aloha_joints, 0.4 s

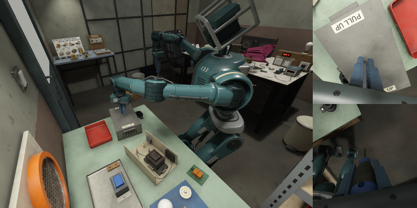R joints 120 60 -95 116 -67 102 -143, 369 -249 297, 0 1 -100, 36 -93 -1, 32. L joints 98 9 -109 59 -74 80 125, 574 62 130, 0 1 -100, 98 -21 0, 7. Torso joints 375. Base. Camera 321 762 662, 6 -83 -56, -100 -5 -3
[1.716, 0.163, -1.905, 1.026, -1.291, 1.396, 2.176, 0.07, 2.090, 1.050, -1.650, 2.033, -1.167, 1.778, -2.493, 0.29, 0.375, 0.000, 0.000, 0.000]

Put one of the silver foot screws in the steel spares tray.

[1.724, 0.426, -1.903, 1.139, -1.331, 1.399, 1.761, 0.00, 2.090, 1.050, -1.650, 2.032, -1.167, 1.779, -2.492, 0.00, 0.375, 0.000, 0.000, 0.000]
